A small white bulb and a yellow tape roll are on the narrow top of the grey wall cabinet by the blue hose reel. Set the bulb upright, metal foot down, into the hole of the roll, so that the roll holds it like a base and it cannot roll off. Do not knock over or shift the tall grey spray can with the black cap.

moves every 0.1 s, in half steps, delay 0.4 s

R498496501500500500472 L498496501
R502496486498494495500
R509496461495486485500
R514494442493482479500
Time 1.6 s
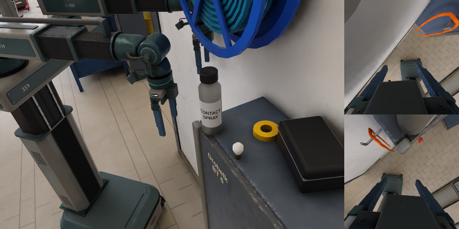C539 R478640414500600500461500408080e455577424 L512640492500600500461500408080e488577503

R517490434493480475500
R522486431492478471500
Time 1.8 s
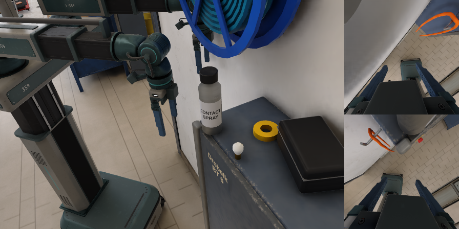C539 R478640413500600500462500408080e455577424 L512640492500600500461500408080e488577503

R528482431492476471500
R534478433493478470500
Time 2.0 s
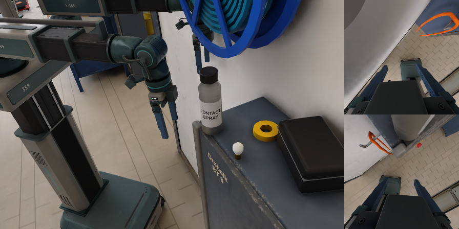C539 R480640408507600498468500405064e454577422 L512640492500600500461500408080e488577503

R539474435495480469500
R546470440497480469500
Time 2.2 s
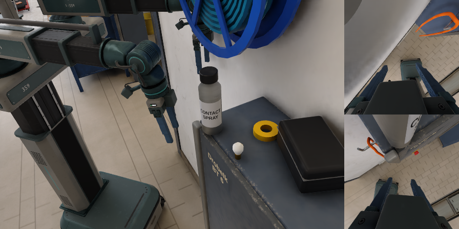C539 R482639400517599496475501403052e450577417 L512640492500600500461500408080e488577503

R553466446499482468500
R556464453499484468500
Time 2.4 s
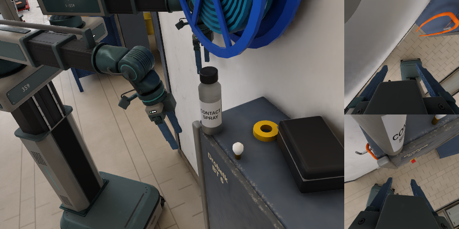C539 R485637393528596496484500401052e447577411 L512640492500600500461500408080e488577503

R557462462500484470500
R558462468500486471500
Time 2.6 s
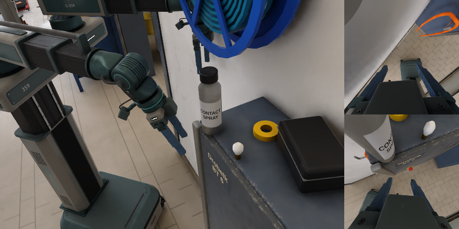C539 R490635386539592497492500400052e445577404 L512640492500600500461500408080e488577503

R559462474499488474500
R553464481501490478500
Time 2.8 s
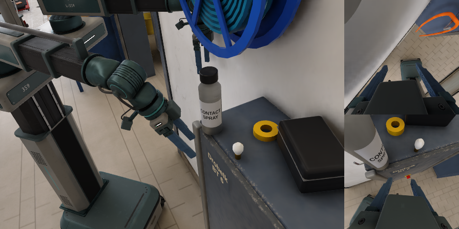C539 R496632380550587500499500400052e445577397 L512640492500600500461500408080e488577503

R545468487503492481500
R530476493501496487500
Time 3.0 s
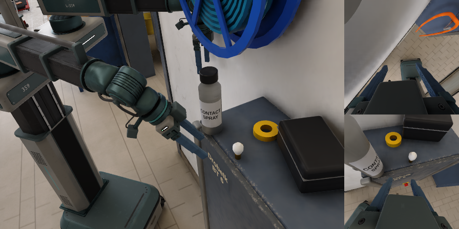C539 R503628375559581503505500400052e446577391 L512640492500600500461500408080e488577503

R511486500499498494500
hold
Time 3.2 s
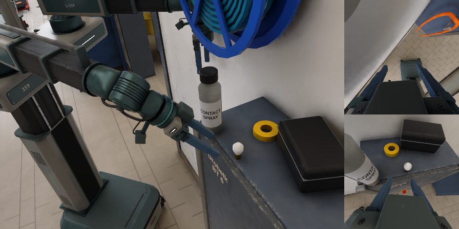C539 R510624373566575506509500400052e449577387 L512640492500600500461500408080e488577503

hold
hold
